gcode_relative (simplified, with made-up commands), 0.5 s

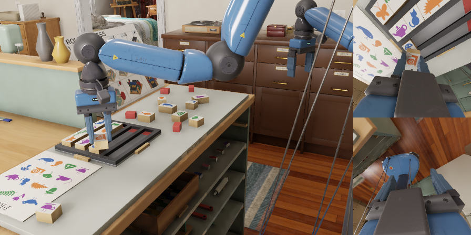R 314 -215 106, 0 0 -100, 0 -100 0, 94. L 310 605 79, 0 0 -100, -37 -93 0, 33. Base. Camera -480 929 456, 76 -54 -37, -59 -81 -3

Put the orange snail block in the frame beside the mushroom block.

T2 G91 G1 X35.6 Y-34.3 Z-0.2 A0.0 B-0.1 C-36.9 S23.9
